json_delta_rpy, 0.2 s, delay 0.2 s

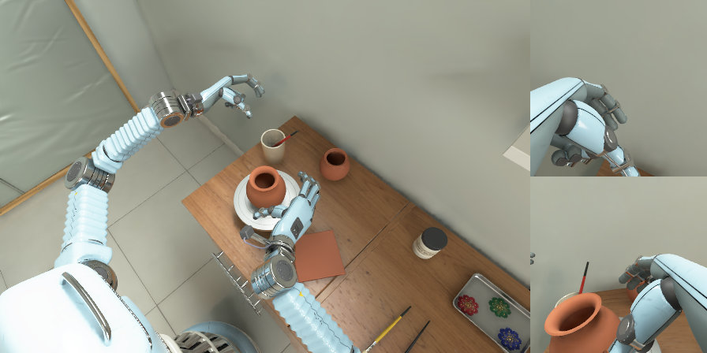R 546 102 1014, 0 82 -57, 100 0 0, 108, tips 16 9 119, 25 169 119, 7 169 119, -12 170 114, -28 166 92. L 676 348 1078, 41 -71 -58, -87 -50 0, 70, tips 16 -45 128, 26 -132 128, 7 -132 127, -9 -63 71, -21 -60 63. Camera 315 -187 1720, 29 43 -85, 75 -66 -8

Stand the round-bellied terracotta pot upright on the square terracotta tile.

{"right": {"position": {"x": 0.0, "y": 19.0, "z": -13.0}}, "left": {"position": {"x": 0.1, "y": -0.2, "z": 0.0}, "grip": 0.66}}
